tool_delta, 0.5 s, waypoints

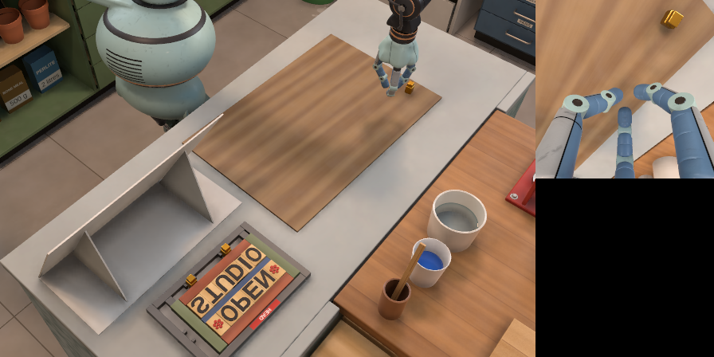R 309 1016 1086, -1 100 0, 80 0 -60, 19, tips 0 -11 147, 18 11 147, -18 11 146. Base. Camera 1116, 1 79 62, 100 -1 0

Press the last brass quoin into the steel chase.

R498499499500500500501t500500500i500500500m500500500 B560482543
